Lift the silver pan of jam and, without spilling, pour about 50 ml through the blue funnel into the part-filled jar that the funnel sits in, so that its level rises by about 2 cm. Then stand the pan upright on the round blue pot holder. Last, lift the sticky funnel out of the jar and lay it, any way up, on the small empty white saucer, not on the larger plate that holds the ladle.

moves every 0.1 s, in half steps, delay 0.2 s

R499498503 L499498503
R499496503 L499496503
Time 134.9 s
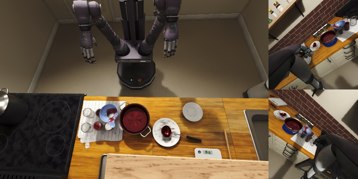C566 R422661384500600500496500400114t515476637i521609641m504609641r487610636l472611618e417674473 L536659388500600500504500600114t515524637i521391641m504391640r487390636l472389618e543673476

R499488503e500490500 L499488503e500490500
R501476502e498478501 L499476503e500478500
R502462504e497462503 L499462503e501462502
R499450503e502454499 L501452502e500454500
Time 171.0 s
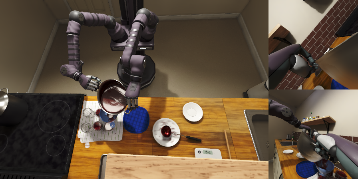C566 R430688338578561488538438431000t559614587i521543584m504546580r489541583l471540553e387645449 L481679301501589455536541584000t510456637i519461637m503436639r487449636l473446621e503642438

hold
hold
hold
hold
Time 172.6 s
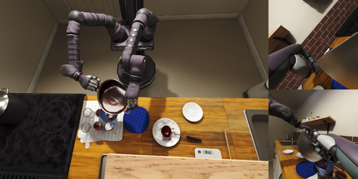C566 R430688338578561488538438431000t559614587i521543584m504546580r489541583l471540553e387645449 L481679301501589455536541584000t510456637i519461637m503436639r487449636l473446621e503642438

R508520508494496527500 L506506515486502513500
R508526508489498531500 L510514518480502515500
R507528510488498533500e502492506 L510516518479502516500
R506526508488498533500 L509516516479502516500
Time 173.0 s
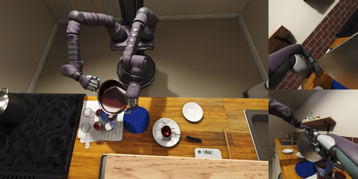C566 R430690338576563485540436434000t559614587i521543584m504546580r489541583l471540553e387645450 L481681301498587451534546582000t510456637i519461637m503436639r487449636l473446621e504639441

R505526507488498533500 L507516517480502515500
R504520505 L506508513485500511500
R504510505 L504496509
R504498505511500515500 L502482504502502499500
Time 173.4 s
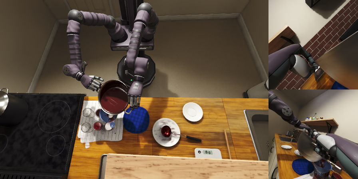C566 R430694338570567477546432442000t559614587i521543584m504546580r489541583l471540553e386644451 L482686302491580441529559576000t510456637i519461637m503436639r487449636l473446621e506636444

R504490505518500512500 L499472503508502494500
R504484505521500508500 L498466501514502492500
R504482505523500507500 L498464501513502490500
R503482503523500507500 L496462500513502490500
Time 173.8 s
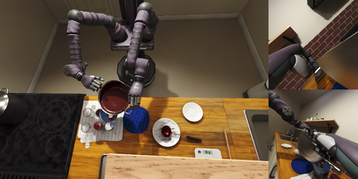C566 R430694338571567478545433442000t559614587i521543584m504546580r489541583l471540553e386644451 L482685302492581442529558576000t510456637i519461637m503436639r487449636l473446621e505636443

R503482503523498507500 L498460501513502490500
R504482505523498507500 L497462499514502492500
R504482505522498506500 L497462499514502492500
R504482505522498506500 L497462499512502493500
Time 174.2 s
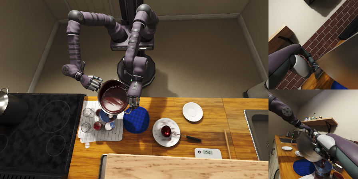C566 R430691338575564483542435436000t559614587i521543584m504546580r489541583l471540553e386645450 L481682302497586449533549581000t510456637i519461637m503436639r487449636l473446621e504639441

R504484505521498508500 L498466501511502491500
L499472503
R505494507513496514500
hold
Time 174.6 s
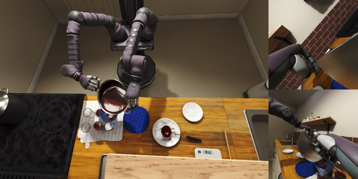C566 R430688338578561488538438431000t559614587i521543584m504546580r489541583l471540553e387645449 L481679301501590456535541584000t510456637i519461637m503436639r487449636l473446621e503642438

hold
R505502507
R507502506507496517500 L503486507499502503500
hold
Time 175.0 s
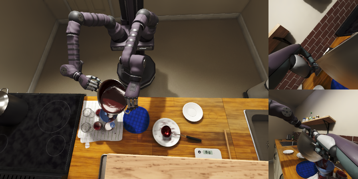C566 R430687338578561488538438431000t559614587i521543584m504546580r489541583l471540553e387645449 L481679301502590456536540584000t510456637i519461637m503436639r487449636l473446621e503642438

hold
R505502507
hold
hold
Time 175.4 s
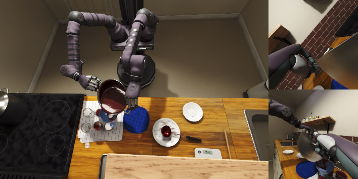C566 R430688338578561488538438431000t559614587i521543584m504546580r489541583l471540553e387645449 L481679301501590456535541584000t510456637i519461637m503436639r487449636l473446621e503642438

hold
hold
hold
hold
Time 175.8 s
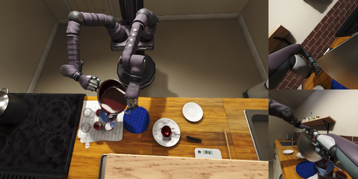C566 R430688338579561488538438431000t559614587i521543584m504546580r489541583l471540553e387646449 L481679301501590456535541584000t510456637i519461637m503436639r487449636l473446621e503642438

hold
hold
hold
hold
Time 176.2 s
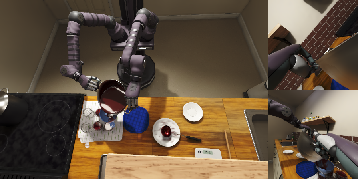C566 R430688338579561488538438431000t559614587i521543584m504546580r489541583l471540553e387646449 L481679301501590456535541584000t510456637i519461637m503436639r487449636l473446621e503642438

hold
hold
hold
hold
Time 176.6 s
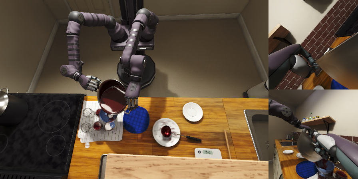C566 R430688338579561488538438431000t559614587i521543584m504546580r489541583l471540553e387646449 L481679301501590456535541584000t510456637i519461637m503436639r487449636l473446621e503642438

hold
hold
hold
hold
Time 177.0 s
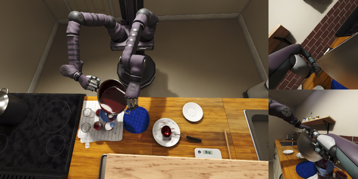C566 R430688338579561488538438431000t559614587i521543584m504546580r489541583l471540553e387646449 L481679301501590456535541584000t510456637i519461637m503436639r487449636l473446621e503642438

hold
hold
hold
hold
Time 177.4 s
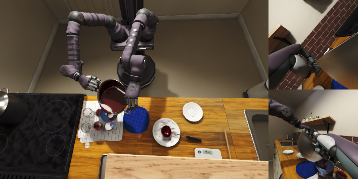C566 R430688338579561488538438431000t559614587i521543584m504546580r489541583l471540553e387646449 L481679301501590456535541584000t510456637i519461637m503436639r487449636l473446621e503642438

hold
hold
hold
hold
